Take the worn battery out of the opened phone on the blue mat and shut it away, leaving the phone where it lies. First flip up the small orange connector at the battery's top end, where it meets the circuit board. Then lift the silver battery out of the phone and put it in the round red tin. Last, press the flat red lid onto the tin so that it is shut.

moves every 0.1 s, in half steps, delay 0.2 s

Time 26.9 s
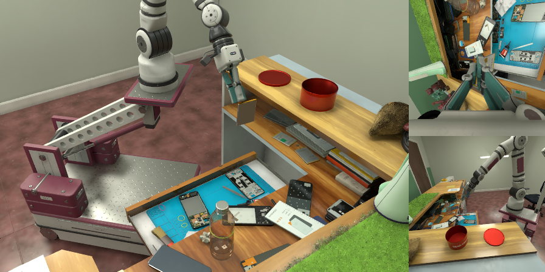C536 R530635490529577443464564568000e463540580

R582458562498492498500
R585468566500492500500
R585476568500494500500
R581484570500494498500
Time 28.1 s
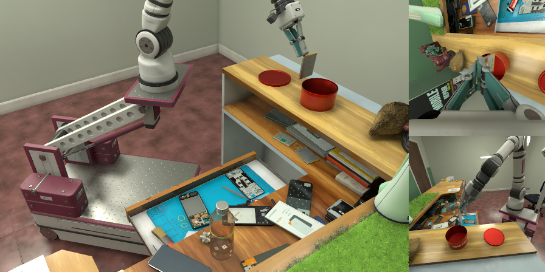C536 R584622534537577447455564562000e482544583

R505494506500498498500
hold
hold
R500516498504500502500
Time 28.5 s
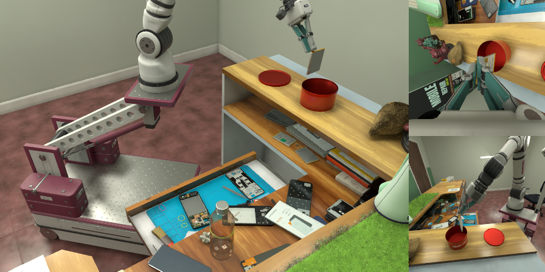C536 R588622538538576448455565562000e483545583

R501538494506500503500
R501560494509500505500
R498570498511500507500
R496576502513500509500
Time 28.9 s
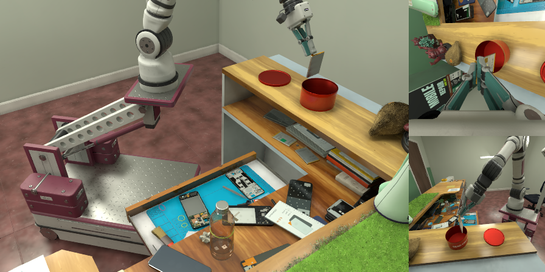C536 R588628537536579450454562563000e487547581

R496570502513500509500
R496552504513500509500
R498530500511500507500
R503510492511500505500
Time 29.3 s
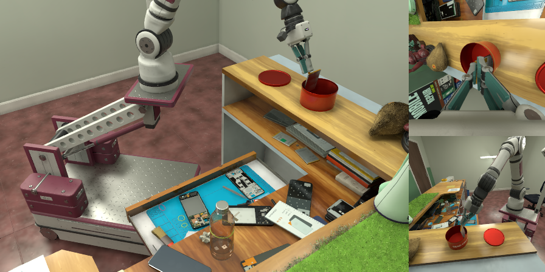C536 R588644537531585458450552569000e494551577

R510504483511500505500
R518506474511500509500
R521508470515500511500
R523510468517500512500
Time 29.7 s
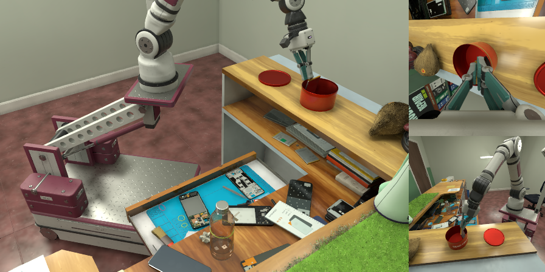C536 R590647534527589464448545573000e498554571

R521512468519498512500
R521514468519500512500
R521518470521500514500
R518522476522500516500
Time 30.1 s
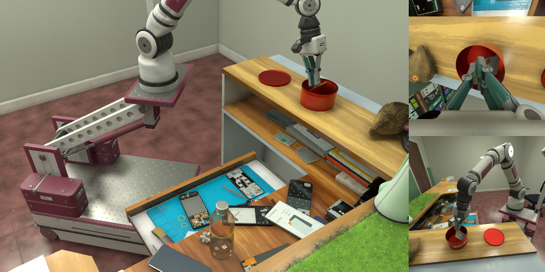C536 R595650527518596476444530577000e505563560

R512524481522500516500
R509524487521500514500
R505524489519500512500
R501522494513500507500
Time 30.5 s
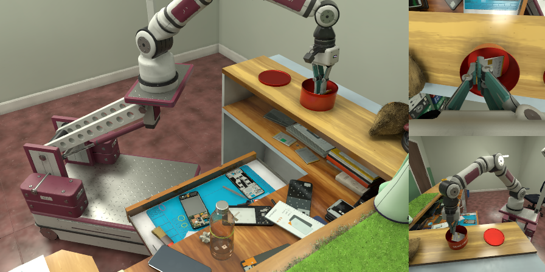C536 R599655522505600492442509581000e515577551

R500516498504500504500
R498508502
R498504502500500500500
hold
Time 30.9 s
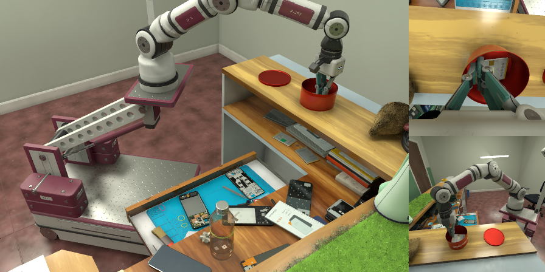C536 R600660521500600500441500581000e518582548

hold
hold
R498496502500500500510
R496496504500500500507
R496494504
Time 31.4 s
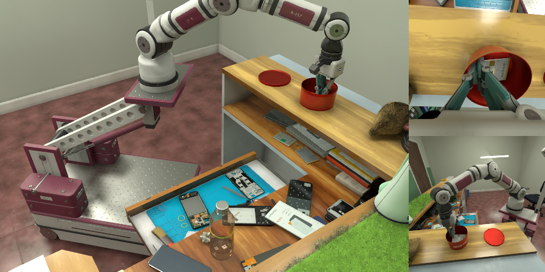C536 R600661521500600500441500581001e518583548

R496490502
R496474502
R495456507
R495434509
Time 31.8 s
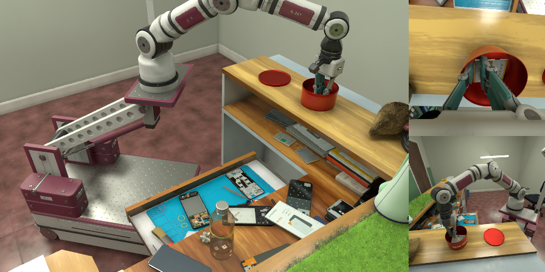C536 R599660522500600500441500581013e517581548

R491424513500500498512
R484434538502500498500
R476456567506502495521
R474476587507502493500
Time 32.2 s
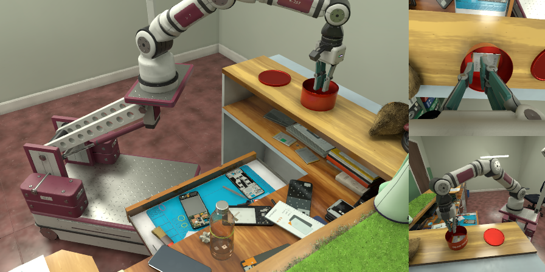C536 R598646524501600500442500581023e513575552

R471490593507504491515
R470498601509504491500e450448527
R468498602509502491515
R468498600509502491500
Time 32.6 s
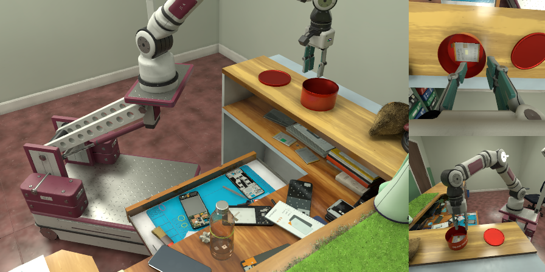C536 R592643543506600505443499582050e503562558

R470498599509504491514
R471502595507504493500
R471510593507502493507
R472524583508502495500
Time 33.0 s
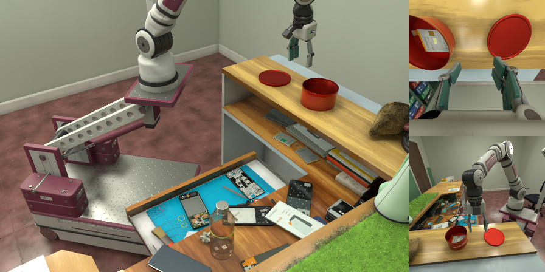C536 R586644565513598511445498584074e494554566

R475534571506502495500
R481536550
R487532533
R493518515
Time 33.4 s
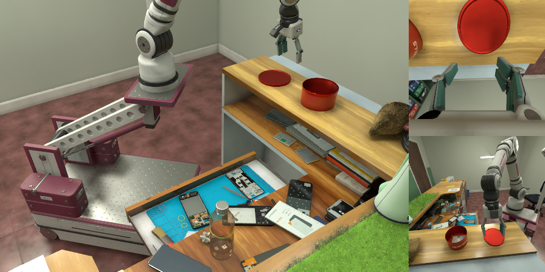C536 R581650582517597515446497584079e492551571

hold
hold
hold
hold
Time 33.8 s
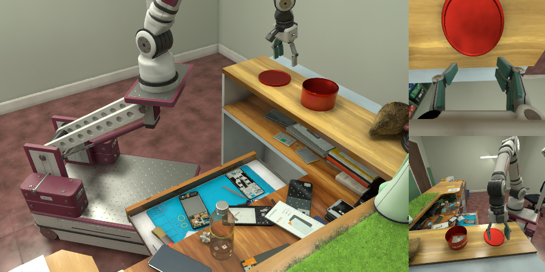C536 R579654585517597515446497584079e493551571

R507512507504500496500
R515530513507500491500
R515544513509500489500
R509546511509500489500
R498542502507500491500
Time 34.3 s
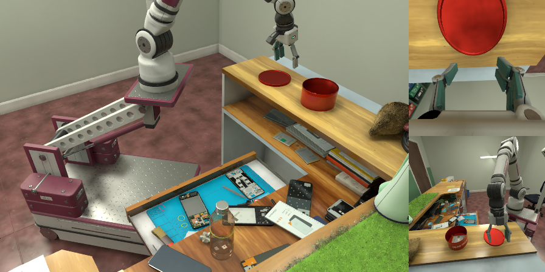C536 R581657586520596518446496584079e494552570

R487532493
R477514486502500498500
R468502483
R457498474
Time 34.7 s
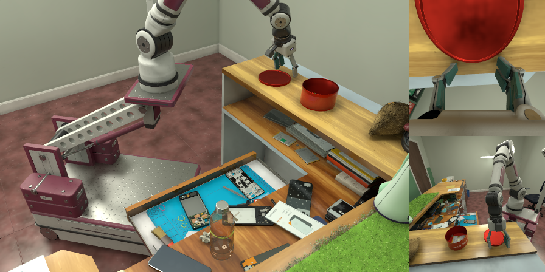C536 R581668586525594522445495584079e496555564

R451498469500500500500
R449496469
R453496470
R464496477
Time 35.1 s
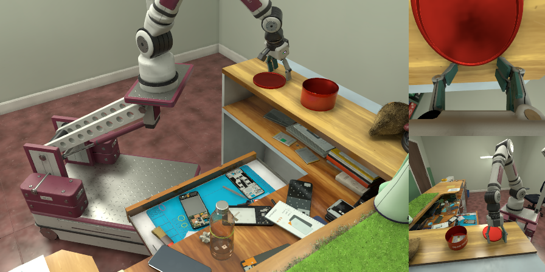C536 R572668580526594523445495584079e489552562

R475494486500500500492
R487474493504500496494
R494456497509502493487
R487456491518510494500
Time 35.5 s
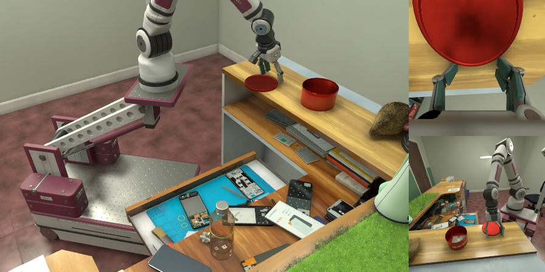C536 R566667576527594523445495584074e483550561

R476466484526518495491
R468480477532522497500
R463490473532522499495e452516440
R465494473532522501500
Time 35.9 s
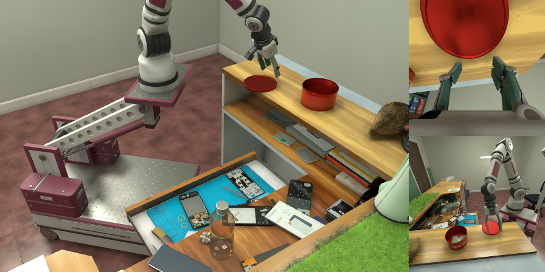C536 R562659573533588534453484587061e473550555

R463494475532522501495
R463494475532524501500
R463494475532524501495
R463496473532522503500
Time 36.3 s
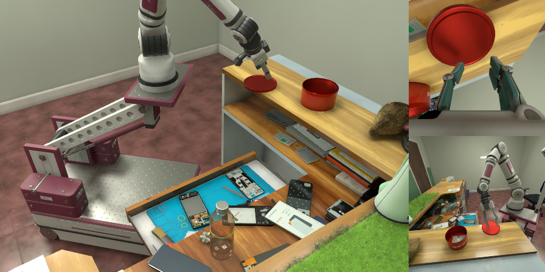C536 R554658568540579547468463587052e462553543

R463496473532522501495
R463496475530522501500
R465494475530522501497
R468498479532524501500
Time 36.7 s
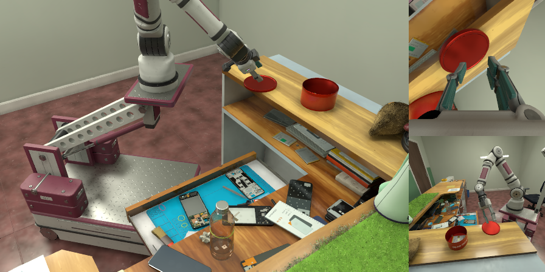C536 R548658562547568556482445581042e454558536

R470502481532524501500
R474504482532522501500
R479506486530522503497
R479508490530522503500
